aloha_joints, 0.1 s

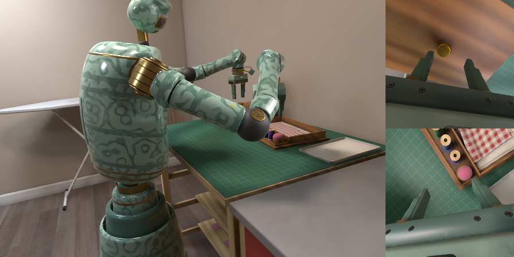R joints 69 29 -41 105 115 -129 35, 539 -123 921, 14 33 -93, 93 -37 0, 80. L joints 88 36 -53 57 116 -137 -3, 638 370 918, -2 0 -100, -92 -39 2, 59. Torso joints 229. Base. Camera 24 -1026 1164, 22 94 -26, 96 -25 -8
[1.543, 0.633, -0.919, 0.990, 2.018, -2.385, -0.045, 0.53, 1.196, 0.511, -0.713, 1.830, 2.016, -2.255, 0.604, 0.73, 0.229, 0.000, 0.000, 0.000]

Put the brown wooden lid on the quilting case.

[1.535, 0.599, -0.898, 0.919, 1.933, -2.331, -0.127, 0.53, 1.196, 0.511, -0.713, 1.830, 2.016, -2.255, 0.604, 0.73, 0.229, 0.000, 0.000, -0.001]
